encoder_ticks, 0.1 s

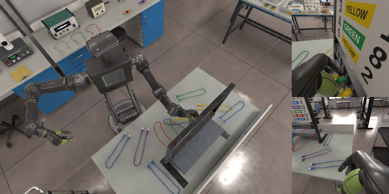R joints 85 108 -82 103 138 -65 -11, 331 -421 286, -12 63 -77, 98 18 0, 14, tips 15 26 124, 15 67 125, 6 44 74, -10 40 66, -22 39 60. L joints 41 12 -7 86 -33 -99 106, 611 396 201, 62 18 -76, 27 -96 0, 6, tips 14 -33 124, 16 -64 126, 6 -45 63, -10 -43 56, -22 -42 51. Torso joints 450. Base. Camera 859 -54 1322, -47 17 -87, 44 90 -6
3010,3276,1110,3219,3616,1310,1918,14,15,26,124,15,67,125,6,44,74,-10,40,66,-22,39,60,2514,2187,1971,3026,1671,922,3259,6,14,-33,124,16,-64,126,6,-45,63,-10,-43,56,-22,-42,51,450,0,0,2048

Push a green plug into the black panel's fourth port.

3010,3276,1110,3219,3617,1310,1918,14,15,27,124,15,67,125,6,44,73,-10,40,66,-21,39,60,2515,2187,1971,3029,1670,917,3256,6,14,-33,123,16,-64,126,6,-45,64,-10,-43,56,-22,-42,51,450,0,0,2048
